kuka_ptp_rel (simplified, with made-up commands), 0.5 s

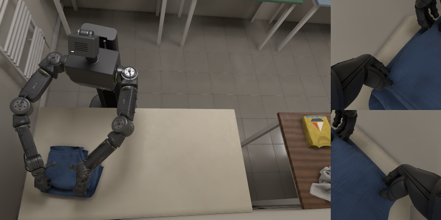R joints 88 21 -106 55 84 -44 31, 701 -120 49, -7 4 -100, 98 20 -6, 12, tips 13 26 105, 18 50 106, 3 51 105, -10 50 102, -23 50 92. L joints 93 11 -117 53 88 -42 43, 697 54 50, -7 -5 -100, -99 15 6, 10, tips 13 -27 105, 18 -49 107, 3 -50 106, -11 -48 102, -24 -49 92. Torso joints 660. Base. Camera 760 382 1445, -42 5 -91, -15 98 12

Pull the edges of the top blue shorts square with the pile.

R: PTP_REL {A1 0.42, A2 0.91, A3 -0.51, A4 2.26, A5 -1.47, A6 0.25, A7 2.05}
R: GRIP(0.0)
R: SET_thumb({thumb_x -0.8, thumb_y -0.8, thumb_z -0.1})
R: SET_index({index_x -0.5, index_y -2.8, index_z -0.1})
R: SET_middle({middle_x -0.1, middle_y -6.8, middle_z 0.7})
R: SET_ring({ring_x -0.1, ring_y -6.4, ring_z 0.3})
R: SET_little({little_x -0.3, little_y -7.6, little_z 0.1})
L: PTP_REL {A1 1.07, A2 1.19, A3 -1.15, A4 3.63, A5 -2.60, A6 1.02, A7 3.96}
L: GRIP(0.0)
L: SET_thumb({thumb_x 0.2, thumb_y 2.0, thumb_z -0.2})
L: SET_index({index_x 0.4, index_y -0.7, index_z 0.6})
L: SET_middle({middle_x -0.2, middle_y 7.6, middle_z 0.5})
L: SET_ring({ring_x -0.2, ring_y 8.0, ring_z -0.4})
L: SET_little({little_x 0.7, little_y 7.1, little_z 0.2})
